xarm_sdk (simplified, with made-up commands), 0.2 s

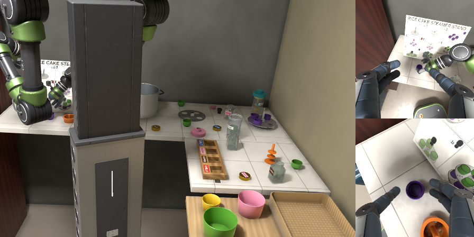R 609 130 973, 44 33 -84, 62 -78 2, 59, tips 0 -39 145, 12 38 147, -12 38 147. L 486 221 1247, 73 -21 -65, -27 -96 0, 60, tips 0 39 145, 12 -38 147, -12 -38 146. Base. Camera -1167 272 1708, 81 -42 -41, -43 -90 8
right.set_servo_cartesian([608.8, 129.9, 972.8, 178.8, -33.1, 38.9])
right.set_gripper_position(401)
right.move_thumb(0.0, -38.9, 145.2)
right.move_index(11.5, 37.8, 146.6)
right.move_middle(-11.5, 37.6, 146.6)
left.set_servo_cartesian([485.9, 220.8, 1246.6, -180.0, -49.8, -16.0])
left.set_gripper_position(402)
left.move_thumb(0.0, 39.0, 145.0)
left.move_index(11.5, -37.7, 146.5)
left.move_middle(-11.5, -37.7, 146.4)
base.move(0.0, 0.0, 0.0)

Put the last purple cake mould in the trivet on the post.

right.set_servo_cartesian([609.0, 129.5, 937.1, 178.8, -33.1, 38.9])
right.move_thumb(0.0, -39.1, 145.2)
right.move_index(11.5, 38.2, 146.7)
right.move_middle(-11.5, 37.9, 146.6)
left.set_servo_cartesian([486.1, 220.9, 1246.6, -179.9, -49.8, -16.0])
left.set_gripper_position(405)
left.move_thumb(0.0, 39.3, 145.1)
left.move_index(11.5, -38.0, 146.6)
left.move_middle(-11.5, -38.0, 146.4)
base.move(0.1, 0.0, 0.0)
